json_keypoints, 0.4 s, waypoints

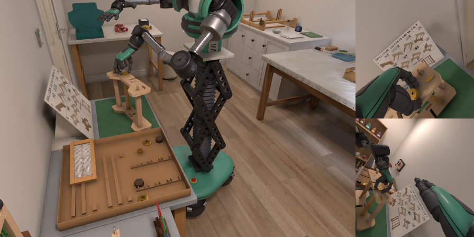R 452 -267 408, 24 41 -88, 42 77 48, 29, tips 56 104 74, 27 143 97, 5 153 102, -18 145 98, -39 121 88. L 437 -14 249, -2 -1 -100, -100 -1 2, 28, tips 15 -27 124, 24 -70 126, 7 -69 125, -10 -41 58, -22 -41 52. Base. Camera 565 1253 750, -27 -80 -54, -95 32 0
{"right": {"points": [423.3, -316.5, 513.3, 441.4, -285.9, 396.1, 462.1, -247.9, 419.6], "thumb": [55.6, 103.9, 74.3], "index": [27.1, 143.3, 97.3], "middle": [4.7, 153.0, 102.4], "ring": [-17.9, 144.5, 97.6], "little": [-39.3, 120.9, 87.9]}, "left": {"points": [439.3, -12.4, 368.5, 412.9, -13.9, 249.0, 460.9, -13.3, 248.0], "thumb": [14.6, -26.6, 124.0], "index": [23.6, -69.9, 126.0], "middle": [6.9, -69.2, 124.6], "ring": [-9.5, -41.2, 57.8], "little": [-22.0, -40.7, 52.3]}, "base": [0.0, 0.0, 0.000]}

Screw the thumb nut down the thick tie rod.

{"right": {"points": [422.8, -315.4, 513.8, 441.0, -284.8, 396.6, 461.7, -246.8, 420.0], "thumb": [56.0, 104.1, 74.4], "index": [27.1, 143.3, 97.2], "ring": [-17.7, 144.4, 97.5], "little": [-40.3, 122.8, 85.2]}, "left": {"points": [438.8, -12.0, 368.2, 414.3, -17.0, 248.7, 458.3, -6.9, 247.8], "thumb": [14.3, -26.8, 124.1], "index": [23.6, -68.9, 125.9], "middle": [6.0, -63.4, 123.1], "ring": [-9.2, -41.4, 57.1], "little": [-21.2, -40.8, 51.8]}}
